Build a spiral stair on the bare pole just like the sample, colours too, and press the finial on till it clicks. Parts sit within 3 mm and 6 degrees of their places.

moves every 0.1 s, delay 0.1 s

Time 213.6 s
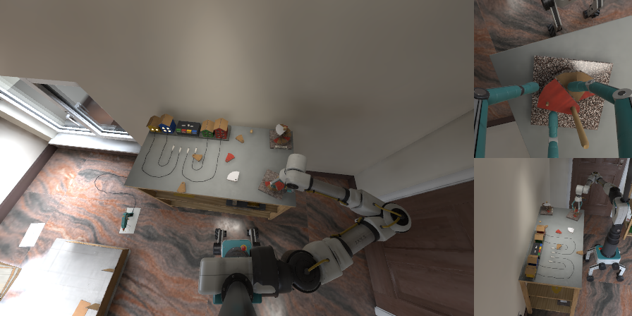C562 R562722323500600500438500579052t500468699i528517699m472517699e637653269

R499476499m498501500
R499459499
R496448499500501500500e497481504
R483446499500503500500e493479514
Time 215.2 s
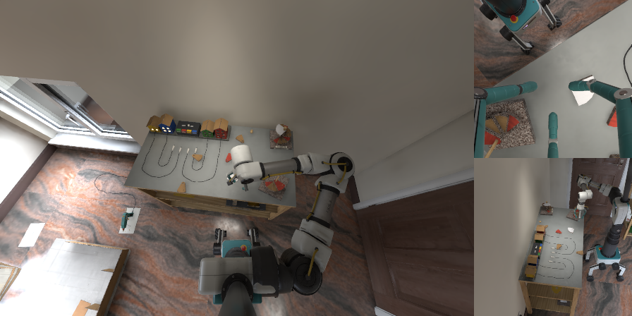C562 R502705322501600500465501594057t500465699i530518699m470518699e592638316

R426514499501511501500e433503521
R426515498501510501500e432507517
R426515498501510501500e432507512
R426516498501510501500e431507507
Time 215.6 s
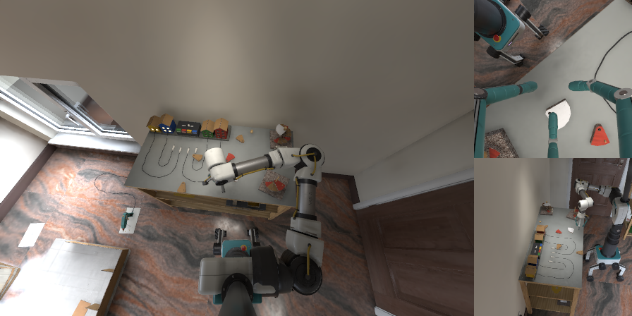C562 R476710323501600500478500598057t500465699i530518699m470518699e567639324

R426515499501511501500
R426515499501511501500
R426515499500511501500
R427515499501510501500
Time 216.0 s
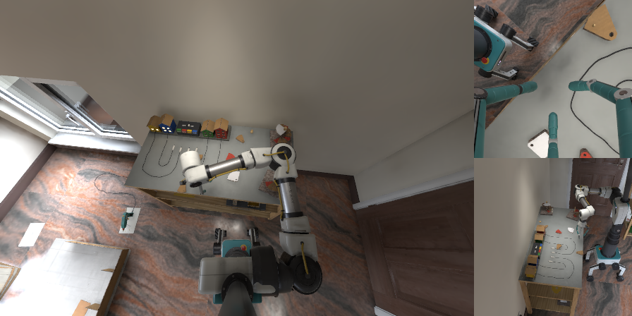C562 R450716323501600500491500600057t500465699i530518699m470518699e541642326

R429515499501510501500
R435514499501509501500
R445513499501508501500e448508481
R462513499501505501500
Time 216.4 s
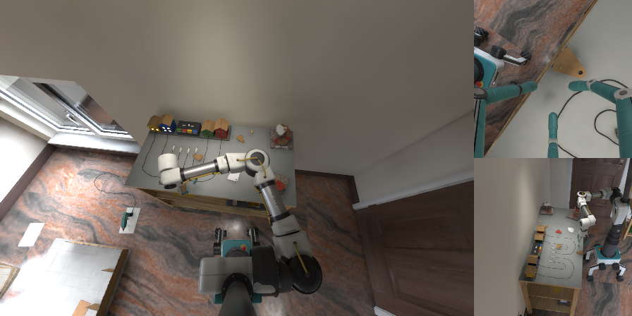C562 R426722323501600500503500600057t500465699i530518699m470518699e517646321

R478513499501503501500
R491509500
hold
hold
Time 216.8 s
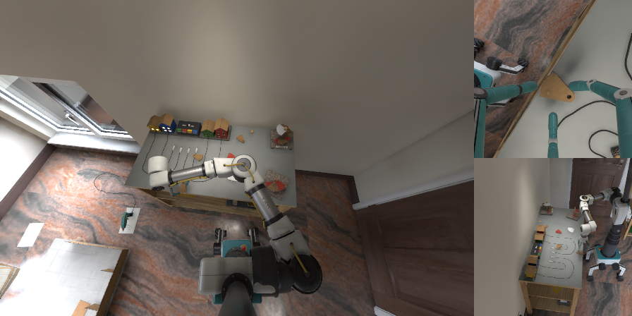C562 R416727323501600500508500600057t500465699i530518699m470518699e507648317

hold
hold
hold
R501499499
R502499499
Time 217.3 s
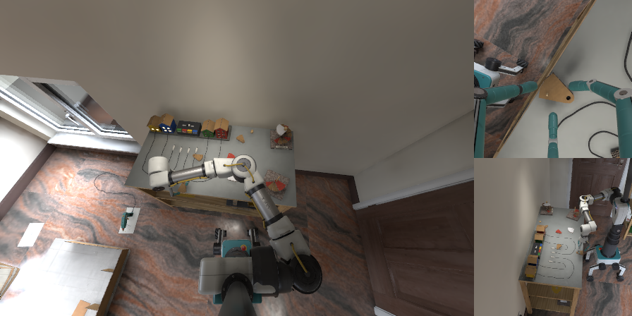C562 R415727323500600500508500600057t500465699i530518699m470518699e507649317

hold
hold
hold
R500505499
R500512499
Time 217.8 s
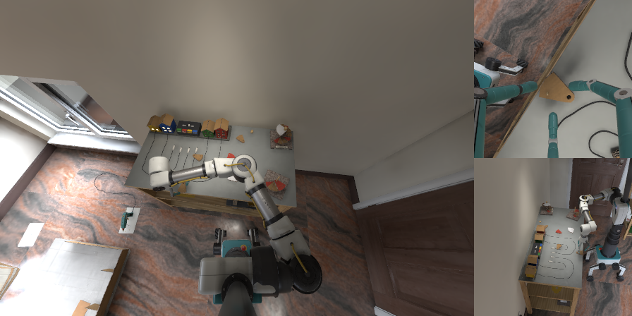C562 R416727323500600500508500600057t500465699i530518699m470518699e508649317

R500518499
R500519500t500502500i498499500m502499500
R500516500t500507500i493496500m507496500
R500512499t500500501i499499500m501499500
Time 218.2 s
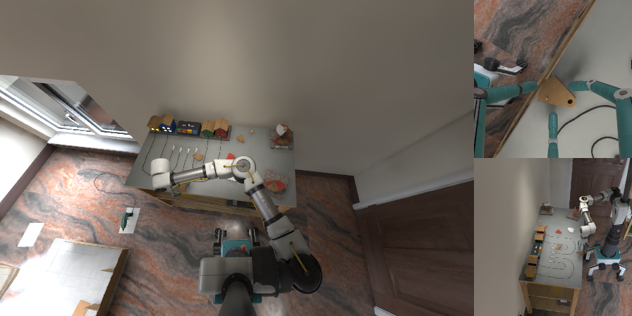C562 R416732323500600500508500600056t500466699i530517699m470517699e507652317

R500507499t500504500i494496499m507496499
R501503499t500502500i499499500m502499500
Rt500505500i497498500m504498500
Rt500504501i501501501m499501501
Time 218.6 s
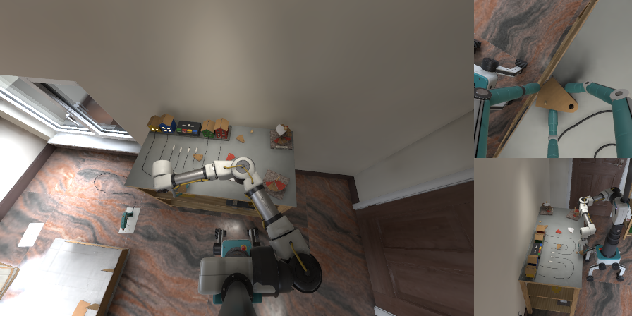C562 R416736323500600500508500600044t500471699i524514699m476514699e507654317

Rt500502500i497499500m502498500
Rt500505498i491495498m508495498
Rt500508497i486491496m515491496
R500498499t500509497i486492495m515492495
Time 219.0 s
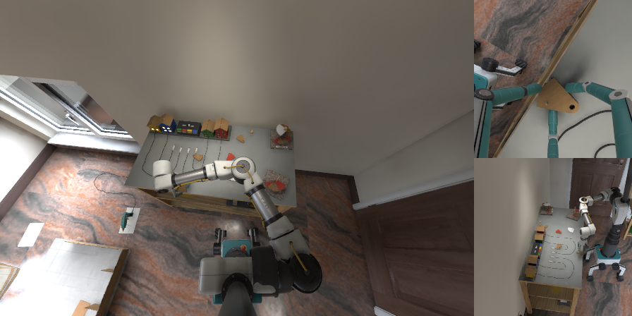C562 R416736323500600500508500600042t500473699i524514699m476513700e508654317

R500488499i486493496m514493496
R504477499m514494496
R519469500500496500500e520482509
R538469500500491500500i486494496e539480516
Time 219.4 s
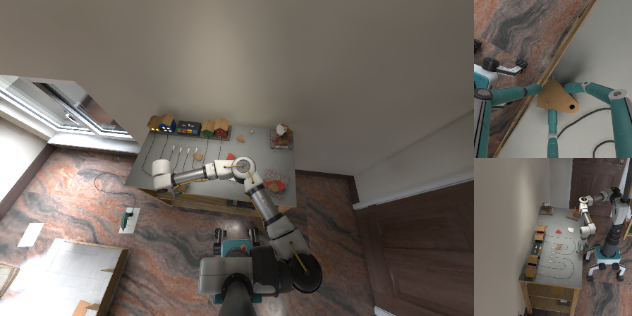C562 R416733323500600500508500600040t500474698i523513699m477513699e508652317

R557472502500485500500e558483521
R569477502500482500500e567485520
R574479502500481500500
R576480501499481499500
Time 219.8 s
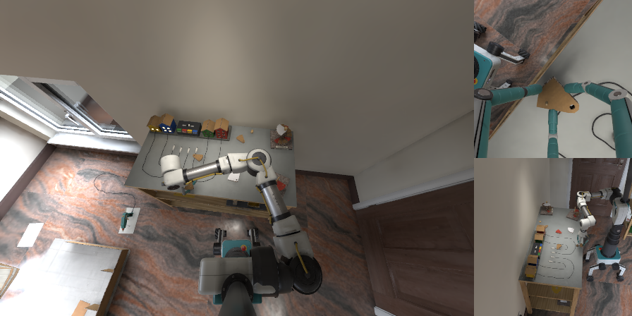C562 R433723324499600501494499600040t500474698i523513699m477513699e526645323

R576480501499481499500
R575481501499481499500
R575481502499481499500
R574481501499481499500e573492491
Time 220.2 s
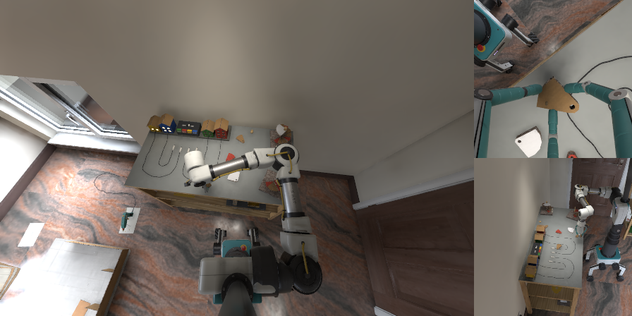C562 R459716325499600501471499596040t500474698i523513699m477513699e552642326

R574481502500481498500
R574481502500481498500
R574480502500481499500t500507499m515495496
R574481501499481499500
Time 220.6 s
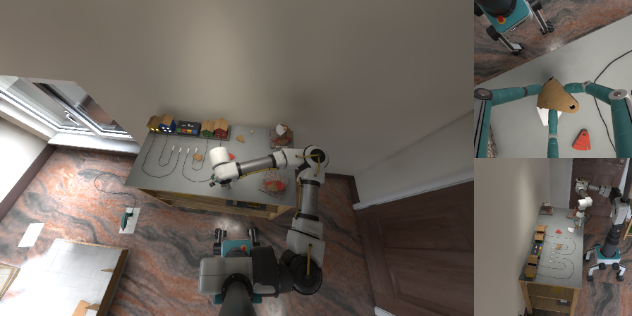C562 R485709325499600501449499586040t500474698i523513699m477513699e578639322

R574481501499481499500
R573481501499481498500
R573482502500481499500i485495496e562500456
R574484502500481499500e560501451
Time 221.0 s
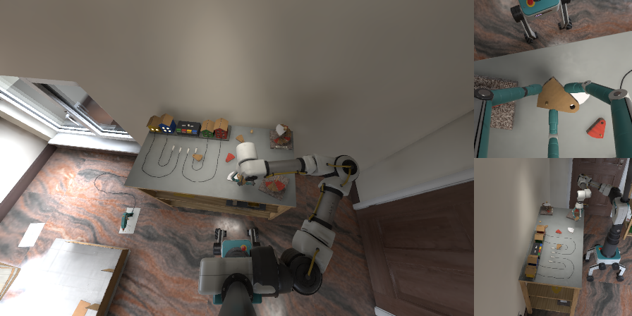C562 R512703326499600500431499572040t500474699i524513699m478514699e602640310

R575488502500481499500
R575491502500481499500
R575494501500481499500
R574496501500481499500
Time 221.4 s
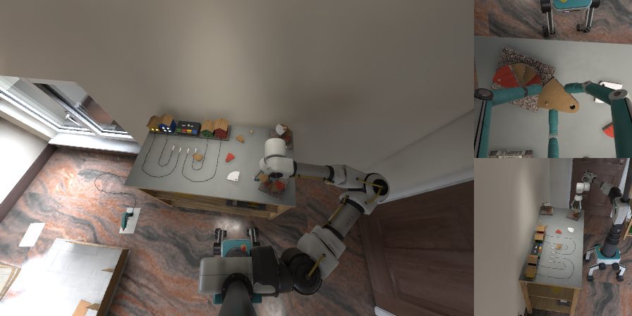C562 R538699327499600500416499554040t500474699i523513699m478514699e622641292

R568498501500483498500
R558499501500485498500
R542501501500489499500
R528502501500493499500
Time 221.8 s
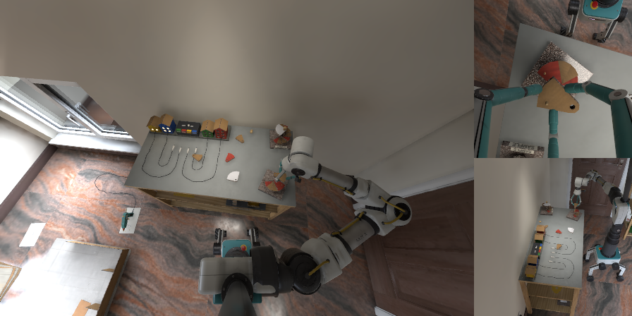C562 R562698328499600500406499535040t500474699i523513699m478514699e634646274

R515502500500496499500
hold
hold
hold
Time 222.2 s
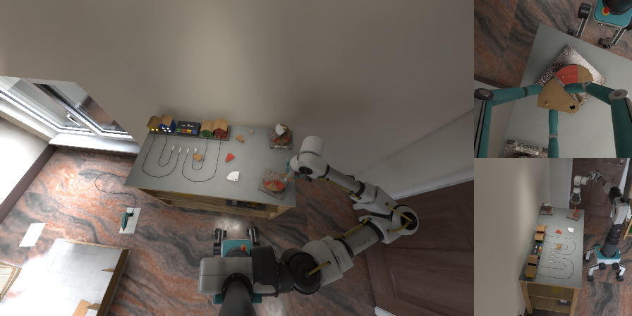C562 R570699329499600500404499528040t500474699i523513699m478514699e636647269

hold
hold
R498499499
R497498499
Ri485496496
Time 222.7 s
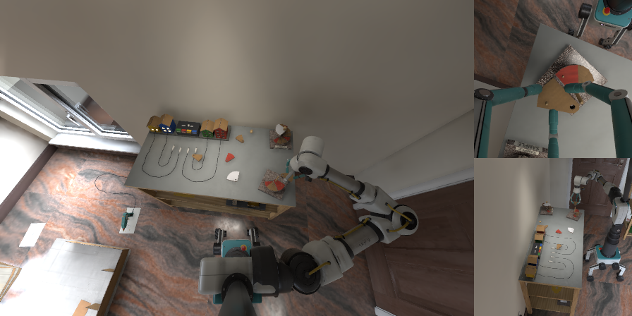C562 R570699329500600500404500528040t500474699i523513699m478514699e636647269

hold
hold
R493499498500501500500
R488500497500502500500
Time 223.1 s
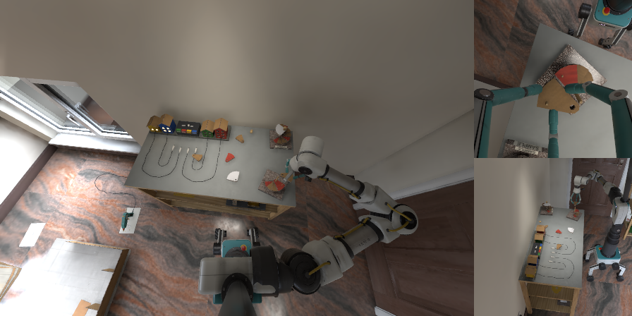C562 R570699329500600500404500528040t500475699i523514699m478514699e636647269

R485500496e498495504
R487500496500502500500e497495504
R491500497e499497501
R495501498e500503500
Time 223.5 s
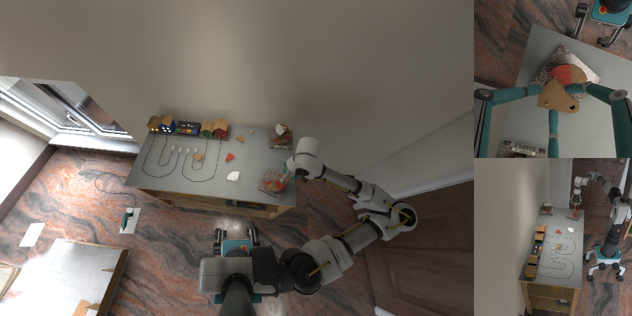C562 R566699328500600500405500531040t500475699i523514699m478514699e635645271

R498503499e501504498
R499504499
R499504499
R499504499
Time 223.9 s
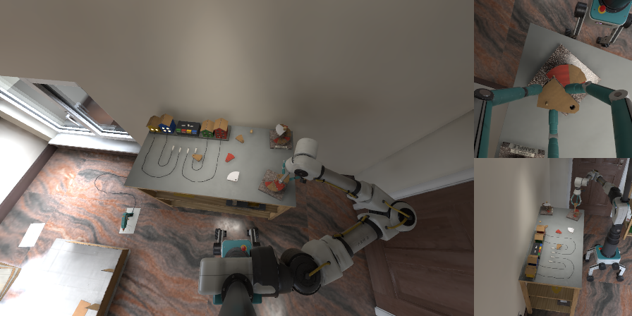C562 R565701327500600500405500531040t500475699i523514699m478514699e635646271

hold
Rt500506499i485494496m515495496
hold
hold
R498510499500499500500
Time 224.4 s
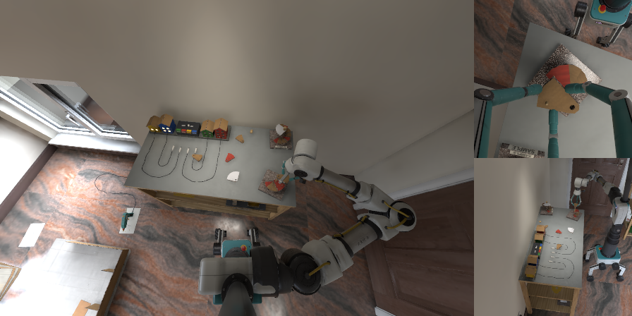C562 R565702327500600500405500531040t500474699i523514699m478514699e635646271

R498521499
R499529499
R499530499501499500500
R499526499i484494495m516496495
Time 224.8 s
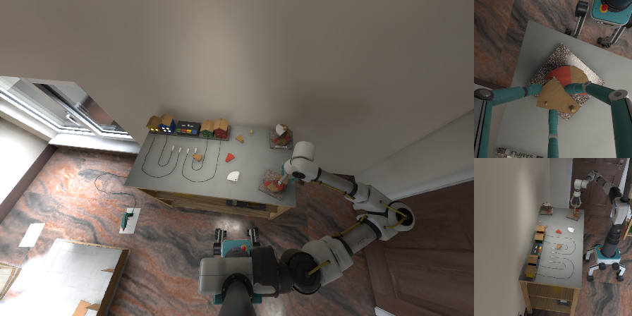C562 R565708327499600500405500530040t500474699i523514699m478513699e636648271

R499521498
R499515499
R498510499i486495496
R498507499
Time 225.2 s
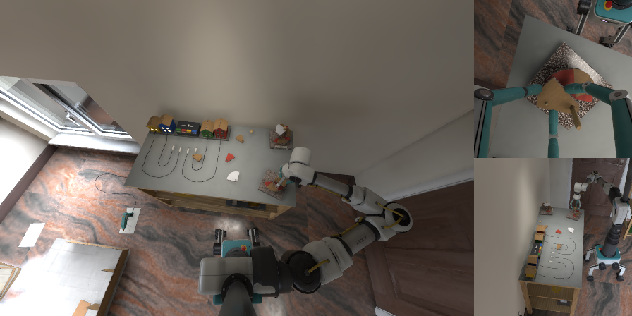C562 R565716327499600500404499529040t500474699i523514699m478514699e636652270

R499506499500499500500
R499504499
hold
Ri485494496
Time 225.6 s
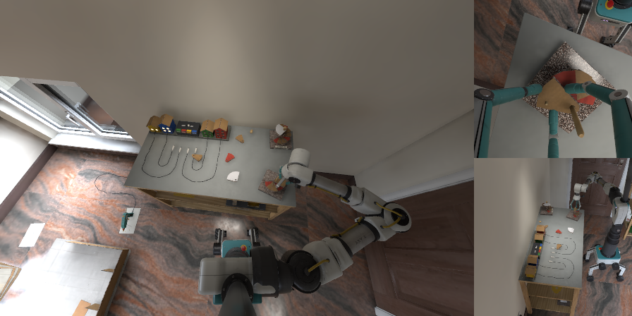C562 R565719327499600500404499529040t500474699i523514699m478514699e636652270

hold
hold
R498498499t500503499i492497498m508498498
R498497499t500501500i500500501m500500501
Rt500499500i501501500m499500500
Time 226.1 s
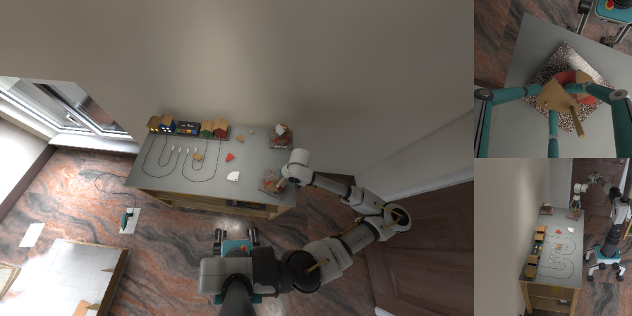C562 R565719327499600500404499529041t500473699i523514699m477514699e636652270

R499497499t500498500i501501500m499501500
Rt500498500i501501500m499502500
Rt500498500i502501500m498502500
Rt500497500i503502500
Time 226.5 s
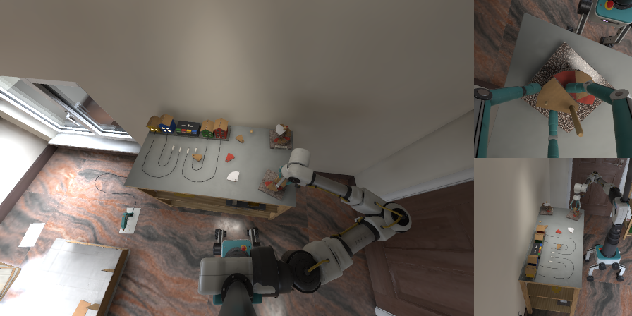C562 R565718327499600500404499529045t500471699i525515699m475515699e636652270

Rt500497500i502501500m498501500
hold
R499497499t500499500i501500500m499500500
R499490499m499500500
R499479499m499500500
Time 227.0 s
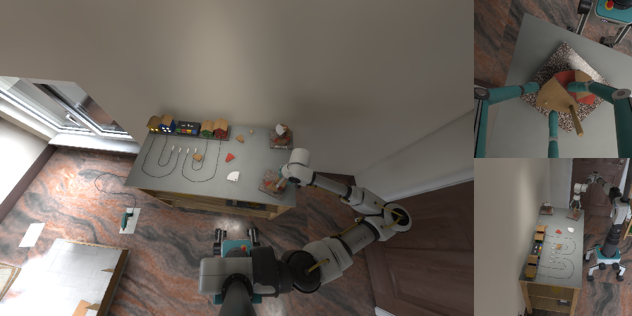C562 R565718327499600500404499529051t500468699i527516699m473516699e636652270

R499464500
R498453501e497483504
R493447507e493479512
R487447515
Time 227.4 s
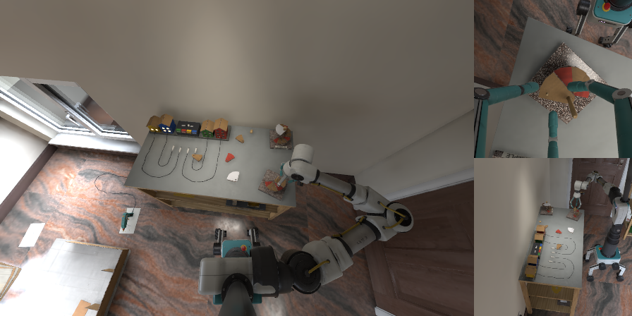C562 R565708328499600501404499529052t500468699i528516699m472516699e636649271

R480457526
R477468532
R478479530
R482485523
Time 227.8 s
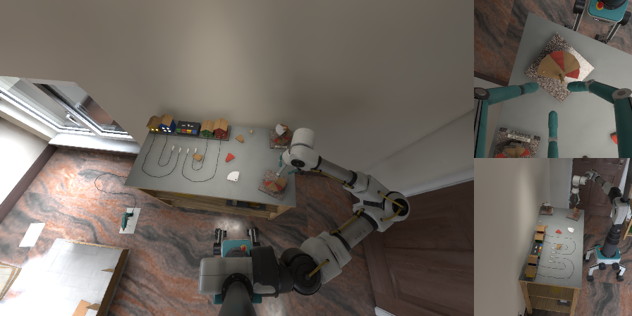C562 R560693336499600500404499529052t500468699i528516699m472516699e630642281

R489491513
hold
hold
hold
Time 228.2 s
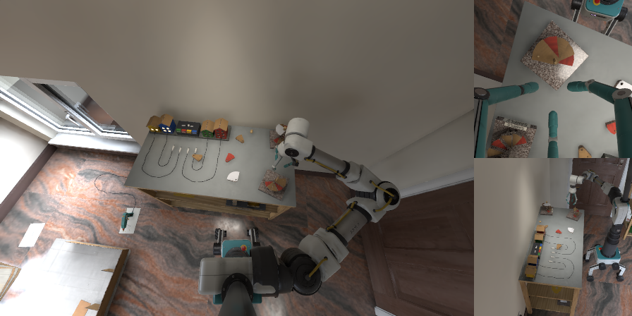C562 R555689342500600500404500529052t500468699i528516699m472516699e625641287

hold
hold
B501504500
B504516500
B508532500
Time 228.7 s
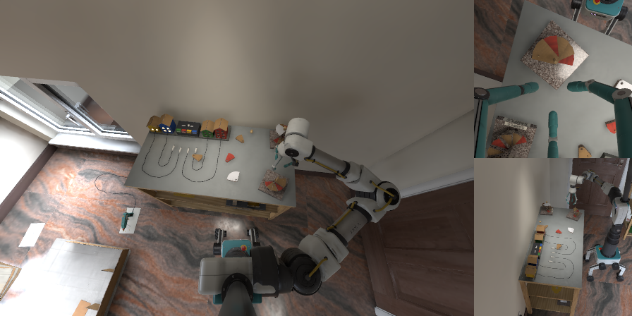C562 R555689342499600500404499529052t500468699i528516699m472516699e625641287

B511544500
B512546500
B510539500
B507525500
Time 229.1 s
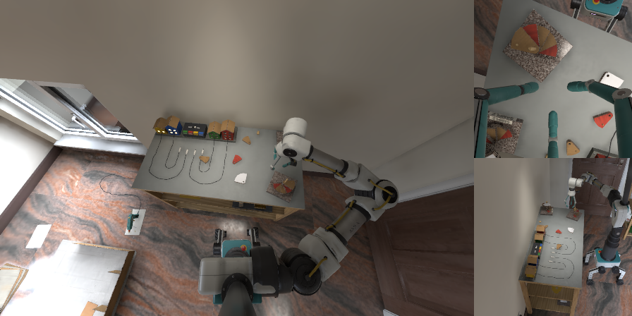C562 R552689342500600500404499529052t500468699i528516699m472516699e622640289

hold
R511501499500500501500
hold
hold
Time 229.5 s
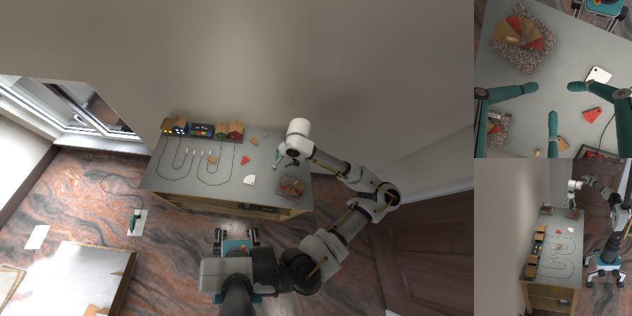C562 R558689342500600500404500529052t500468699i528516699m472516699e630641287

hold
hold
hold
hold
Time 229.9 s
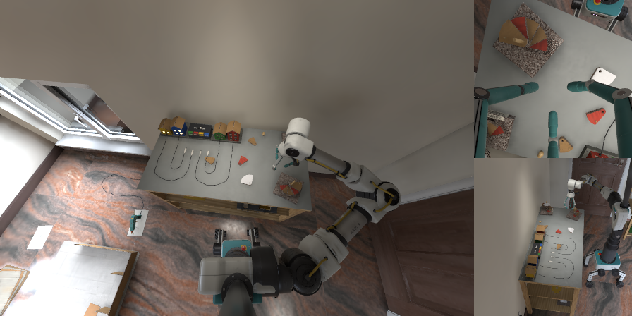C562 R555689342499600500404499528052t500468699i528516699m472516699e625641287

hold
hold
R495499510500499500500t500498500i502501500m498501500
R489499522500497500500t500497500m497501500
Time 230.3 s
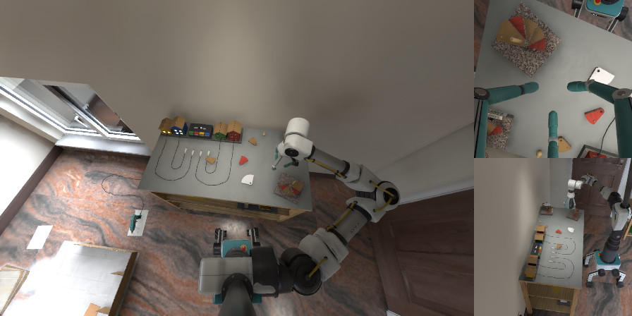C562 R556689342500600500404500528052t500468699i528516699m472516699e625641287

R482501539500495500500i502501500
R477505551500493500500m499501500
R474511561501491500500
R472518565501490499500e457506540
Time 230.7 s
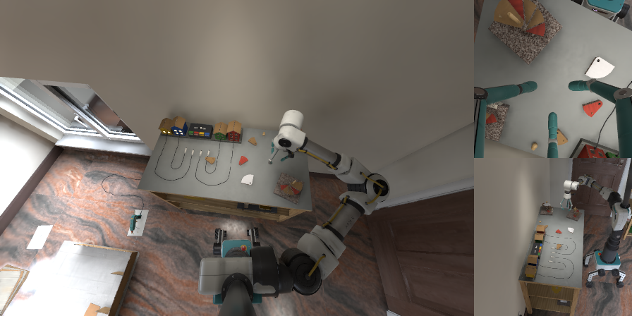C562 R551690354499600499403500523057t500465699i530517699m470517699e618641296

R472527566501490499500e454508538
R473533564501491499500
R474539562502491500500
R475542560502491500500
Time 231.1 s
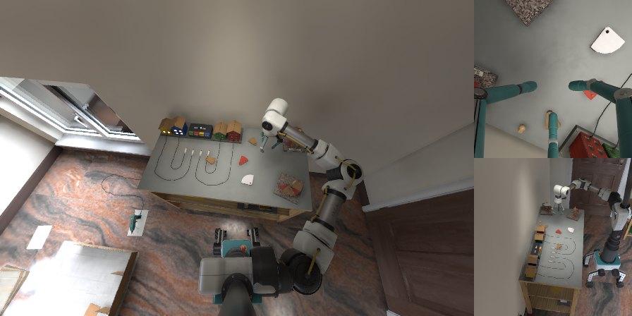C562 R542698377500600498401500512057t500465699i530517699m470518699e602643310

R475544560502490500500
R475543558502490500500
R477540552502491500500e436515522
R481535544502492500500
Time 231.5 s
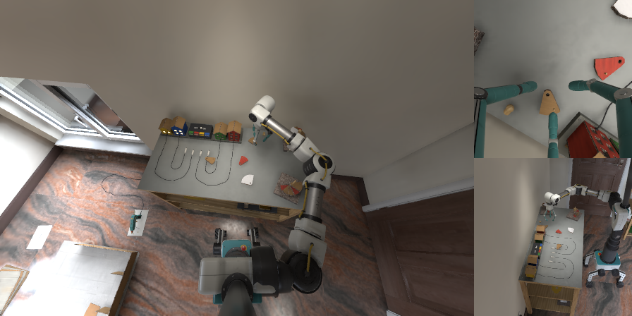C562 R533714398500600498400500500057t500465699i530517699m470518699e581650321

R487528531
R492522518
R497512507502499499500
R499505501
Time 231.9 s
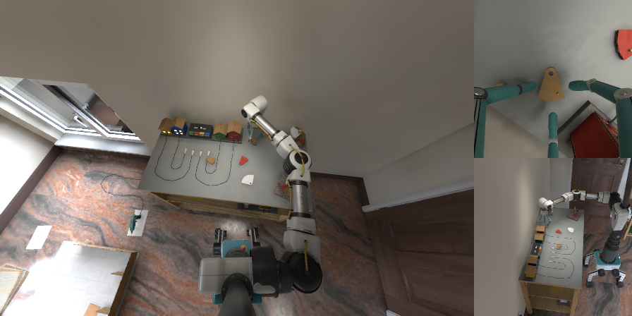C562 R528725410499600498400499493057t500465699i530517699m470518699e564654325

R500500499
R500499499501500500500
hold
R499499498
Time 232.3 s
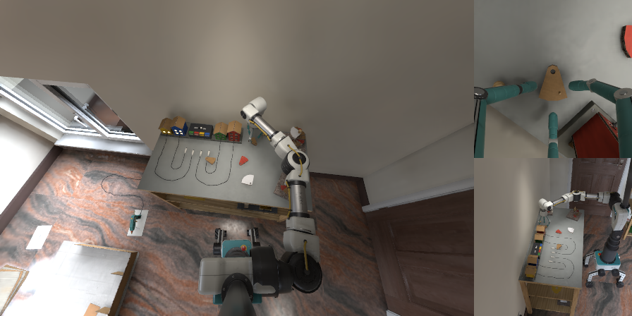C562 R528727412500600500400500492057t500465699i530517699m470518699e563655325

R499505498
R499511498
R499517499
R499518499t500502500i498499500m502499500
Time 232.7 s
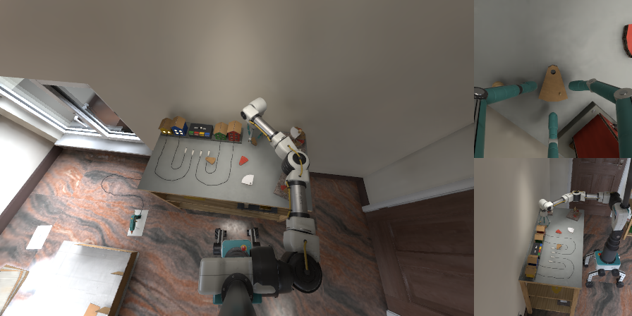C562 R528729412500600500400500492057t500465699i530517699m470518699e563656325

R499516499t500508500i493496500m507496500
R500511499t500501500i498499500m502499500
R500506498t500506499i493496499m507496499
R499503498t500504500i497498500m503498500
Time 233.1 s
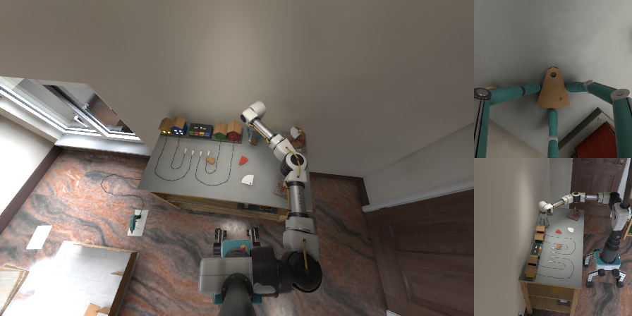C562 R528735412500600500400500492047t500470699i526515699m474515699e562659325

Ri497498500m503498500
Rt500501500i498499500m502499500
Rt500505498i492496498m507496498
Rt500509497i487493496m513493496
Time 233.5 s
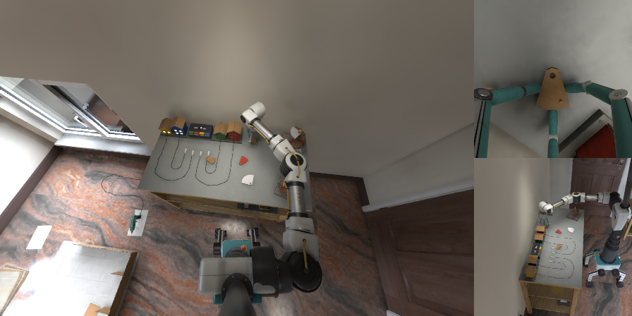C562 R528736412500600500400500492041t500472699i523514699m477513699e562660325

Rt500510497i487492496m513493496
Rt500509498
Rm512493497
hold
R499499497
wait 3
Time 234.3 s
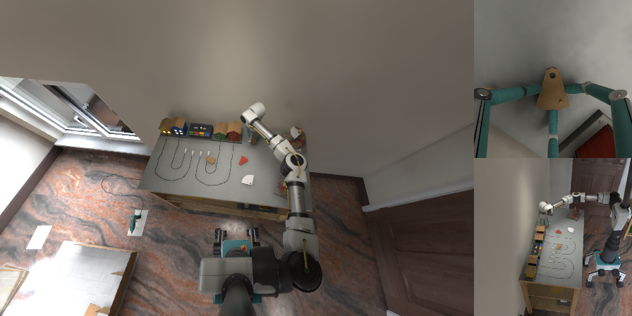C562 R528736412500600500400500492040t500473698i522513699m478513699e562660325

R500487498
R502476495500502500500
R510465484500510500500e528484496
R521463469500519500500e553484489
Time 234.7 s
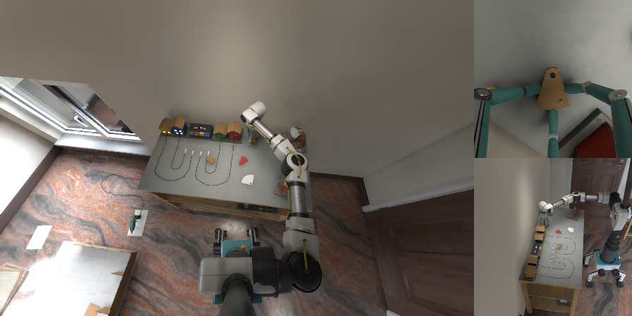C562 R528733411500600500400500493040t500473698i523513699m478513699e564658325

R532464455500529500500e571486480
R539468445500535500500e576490473
R542469441499538500500e572491468
R543471440499539500500e567492464
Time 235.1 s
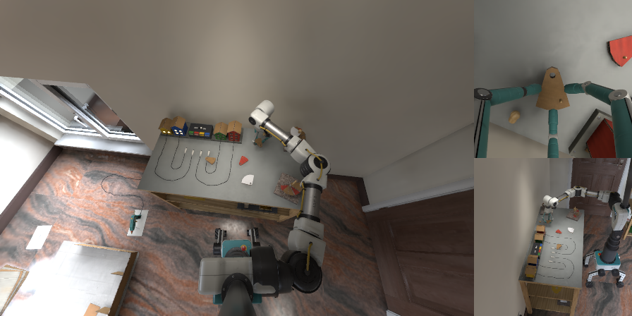C562 R538721398500600501403500523040t500473698i523513699m478513699e586653319

R542470440499539501500i488491496e561492461
R542470440499539501500e557491458
R542470439499539501500
R542472439498540500500
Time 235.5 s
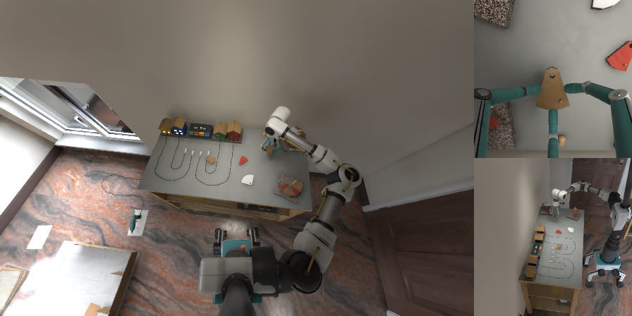C562 R553711378500600502424499564040t500473698i523513699m478513699e609650305

R542473440498541500500
R543475439498542500500
R544480438499541500500
R543485439499538500500
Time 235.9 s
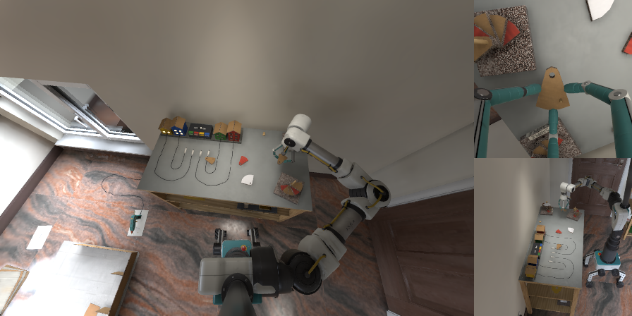C562 R568702357500600501463499593040t500473698i523513699m478513699e626647287

R540491443499534500500
R534495451499529500500
R524500464499522500500
R515502476499514500500
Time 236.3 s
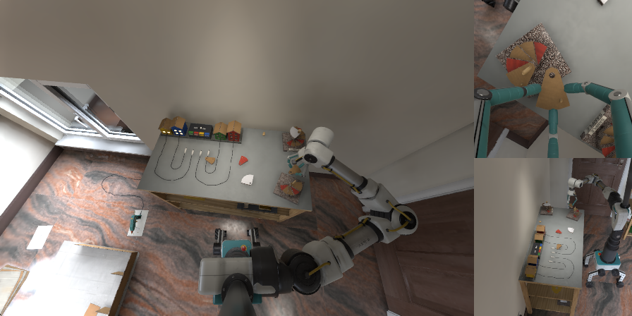C562 R582698337500600501506499600040t500473698i523513699m478513699e637647267

R507502488
hold
R500499498499501500500
hold
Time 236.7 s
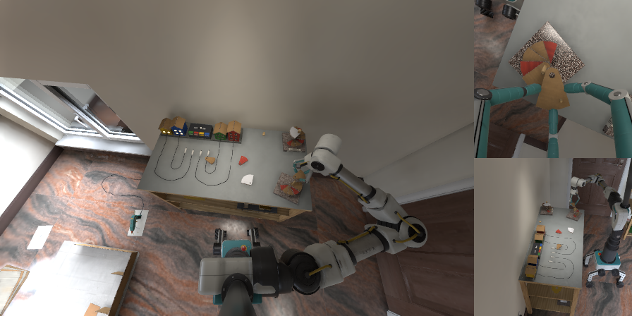C562 R586699331500600501518499598040t500473698i523513699m478513699e640648260

hold
hold
hold
R498499500
hold
